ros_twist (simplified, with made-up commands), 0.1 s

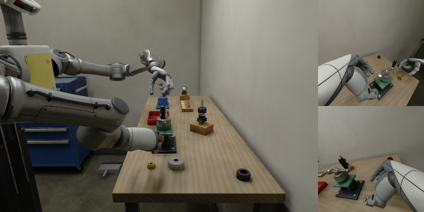R 537 -236 97, 13 78 -61, 99 -17 0, 29, tips 13 19 134, 16 82 136, 7 47 80, -11 43 71. L 594 59 204, -30 -58 -76, -89 46 0, 45, tips 14 -20 134, 25 -81 135, 6 -81 135, -11 -43 71. Camera 523 -889 413, 7 96 -28, 100 -9 -3

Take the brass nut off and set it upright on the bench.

right_twist: {linear: {x: -0.002, y: -0.012, z: -0.086}, angular: {x: 0.10, y: 0.03, z: -0.08}}
right_gripper: {position: 0.030}
right_thumb: {thumb_x: 0.000, thumb_y: 0.000, thumb_z: 0.000}
right_index: {index_x: 0.000, index_y: 0.000, index_z: 0.000}
right_middle: {middle_x: 0.000, middle_y: 0.000, middle_z: 0.000}
right_ring: {ring_x: 0.000, ring_y: 0.000, ring_z: 0.000}
left_twist: {linear: {x: -0.001, y: -0.003, z: 0.001}, angular: {x: 0.00, y: 0.00, z: 0.00}}
left_gripper: {position: 0.045}
left_thumb: {thumb_x: 0.000, thumb_y: 0.000, thumb_z: 0.000}
left_index: {index_x: 0.000, index_y: 0.000, index_z: 0.000}
left_middle: {middle_x: 0.000, middle_y: 0.000, middle_z: 0.000}
left_ring: {ring_x: 0.000, ring_y: 0.000, ring_z: 0.000}
